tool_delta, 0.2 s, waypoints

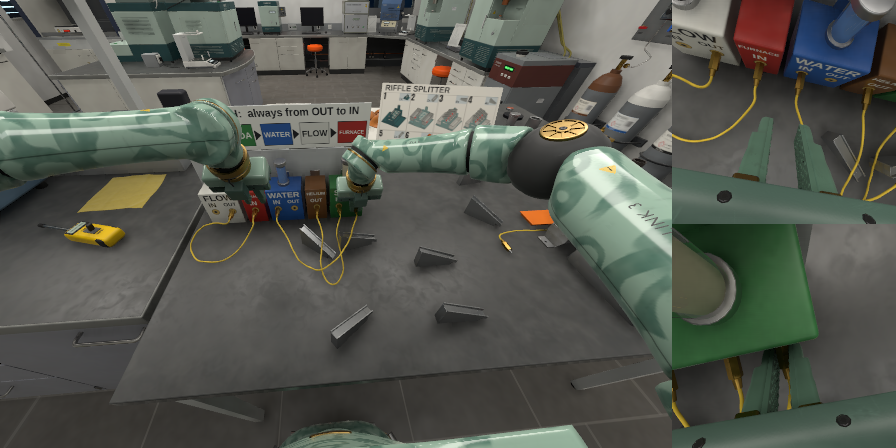R 58 433 495, -1 94 34, 100 -2 7, 11. L -186 326 403, -2 91 41, 100 -1 7, 22. Base. Camera 493, 0 71 70, 100 0 0

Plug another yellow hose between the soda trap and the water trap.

R499499499500500500499 L499500499 B500500500
